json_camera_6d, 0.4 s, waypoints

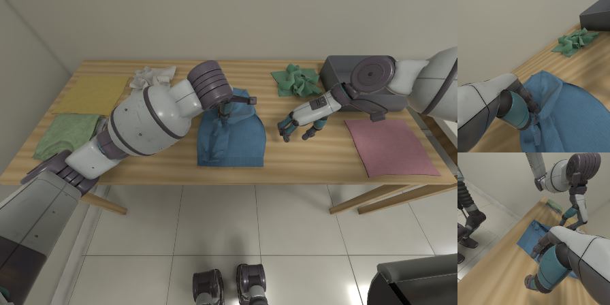R 239 -58 606, 0 50 87, -100 2 -2, 44, tips 22 26 154, 30 90 155, 6 91 154. L -16 -135 637, -1 50 86, -5 86 -50, 0, tips 19 -48 153, 32 -61 155, 6 -64 155. Base. Head -6 60. Camera 1381, 0 -50 -86
{"right": {"position": [0.239, -0.058, 0.606], "rotation": [0.030, 0.867, -0.497, -1.000, 0.025, -0.018], "gripper": 0.044, "thumb": [0.022, 0.026, 0.154], "index": [0.030, 0.090, 0.155], "middle": [0.006, 0.091, 0.154]}, "left": {"position": [-0.016, -0.135, 0.637], "rotation": [0.999, 0.044, -0.018, -0.047, 0.863, -0.503], "gripper": 0.000, "thumb": [0.019, -0.048, 0.153], "index": [0.032, -0.061, 0.155], "middle": [0.006, -0.064, 0.155]}, "base": [0.000, 0.000, 0.000], "head": [-0.106, 1.044]}

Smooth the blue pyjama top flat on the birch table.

{"right": {"position": [0.239, -0.057, 0.606], "rotation": [0.030, 0.867, -0.498, -1.000, 0.025, -0.017], "gripper": 0.045, "thumb": [0.021, 0.025, 0.153], "index": [0.030, 0.089, 0.155], "middle": [0.006, 0.091, 0.154]}, "left": {"position": [-0.053, -0.132, 0.639], "rotation": [0.986, 0.145, -0.084, -0.167, 0.853, -0.494], "gripper": 0.000, "thumb": [0.024, -0.077, 0.141], "index": [0.028, -0.042, 0.146], "middle": [0.007, -0.055, 0.150]}, "base": [0.000, 0.000, 0.000], "head": [-0.106, 1.044]}
